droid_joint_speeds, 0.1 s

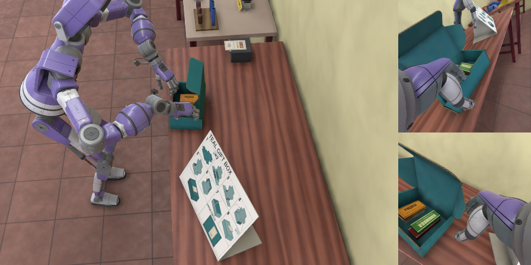R joints 94 61 -75 109 61 -45 46, 556 -171 947, 6 28 -96, 97 22 12, 60, tips 15 9 125, 21 84 125, 4 84 125, -13 84 122. L joints 90 53 -89 125 34 -47 52, 444 59 869, 7 -14 -99, -79 60 -14, 60, tips 15 -9 124, 21 -84 125, 4 -84 125, -12 -85 121. Torso joints 426. Base. Camera 692 -1403 2399, -4 62 -79, 100 4 -2

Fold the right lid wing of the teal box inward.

[-0.03, 0.03, 0.03, -0.22, 0.47, 0.30, -0.39, 0.38, 0.000, 0.000, 0.000, 0.000, 0.000, 0.000, 0.000, 0.000, 0.000, 0.000, 0.000, 0.000, 0.17, 0.08, 0.05, 0.10, 0.24, -0.08, -0.08, 0.32, 0.000, 0.000, 0.000, 0.000, 0.000, 0.000, 0.000, 0.000, 0.000, 0.000, 0.000, 0.000, 0.000, 0.000, 0.000, 0.00]
